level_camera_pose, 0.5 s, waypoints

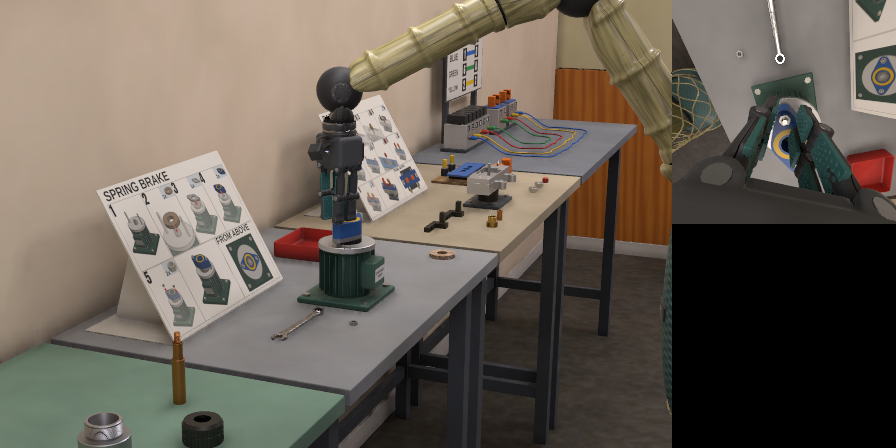R 5 493 2034, -1 100 0, -60 -1 80, 24. Camera 680, 0 25 97, 100 0 0
R501623759499600500440499580024

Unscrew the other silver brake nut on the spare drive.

R501625759499600500441500581021
